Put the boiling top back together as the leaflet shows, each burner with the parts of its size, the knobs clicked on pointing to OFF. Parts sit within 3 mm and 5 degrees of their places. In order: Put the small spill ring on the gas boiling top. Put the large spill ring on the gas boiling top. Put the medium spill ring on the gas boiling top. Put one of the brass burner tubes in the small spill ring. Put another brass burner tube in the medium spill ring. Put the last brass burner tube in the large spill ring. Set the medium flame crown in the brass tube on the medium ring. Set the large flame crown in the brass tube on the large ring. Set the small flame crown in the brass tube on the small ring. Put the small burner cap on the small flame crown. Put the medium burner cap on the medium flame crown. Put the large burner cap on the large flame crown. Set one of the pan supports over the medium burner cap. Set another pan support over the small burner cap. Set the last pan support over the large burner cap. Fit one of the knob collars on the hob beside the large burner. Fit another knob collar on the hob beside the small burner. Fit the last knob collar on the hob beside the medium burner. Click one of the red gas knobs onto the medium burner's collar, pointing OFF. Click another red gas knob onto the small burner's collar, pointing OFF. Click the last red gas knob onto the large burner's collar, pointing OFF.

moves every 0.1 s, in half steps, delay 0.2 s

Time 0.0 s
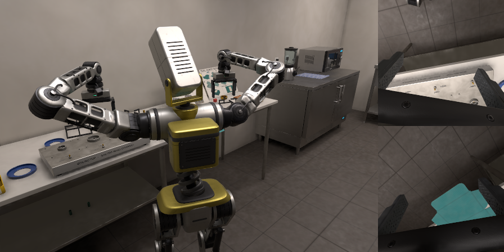C522 R548601602500600500403500474110e601561554 L403601519500600500403500474110e389559449

hold
B502500497
B507500490
B513500480
B519499469
R502502502 B526499460
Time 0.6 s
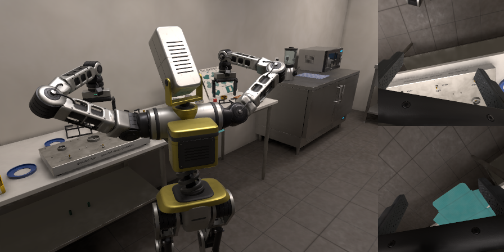C522 R551601603500600500403500477110e602561554 L403601524500600500403500477110e387560455

L502500502 B532499452
L500500504 B536498444
R500500500 B540498437
B544497432
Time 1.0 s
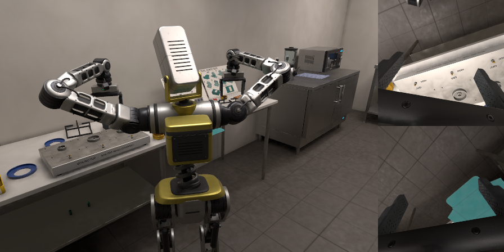C522 R565601607500600500400500492110e608561551 L407601551500600500400500492110e381559486

L502500502 B547497427
B548497424
B549496423
B550496422
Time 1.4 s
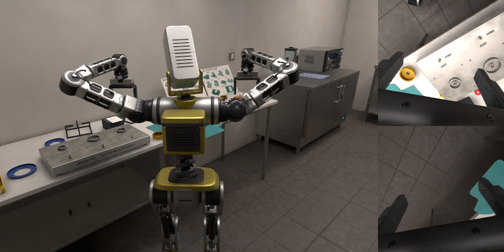C522 R586601610500600500401500514110e616561545 L420601591500600500401500514110e380559532

B549496423
B548497425
B546497429
B542497434
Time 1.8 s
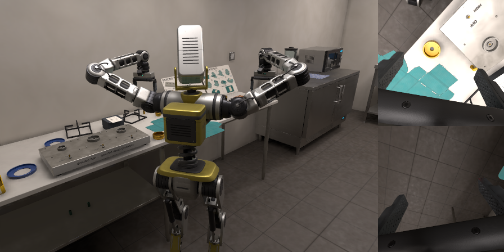C522 R610601607500600500407500537110e624561538 L444601628500600500407500537110e391559581

B538498440
B534498447
L498500498 B529499455
R500500500 B523499463
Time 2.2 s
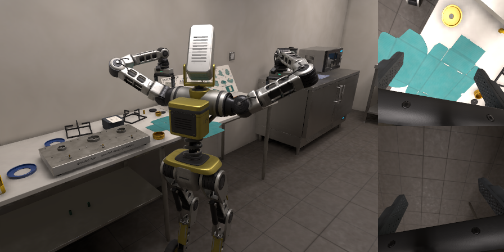C522 R628601601500600500416500554110e628561530 L469601653500600500416500554110e408559617

L498500498 B517500472
B511500483
R498498502 L496500498 B505500493
B501500491
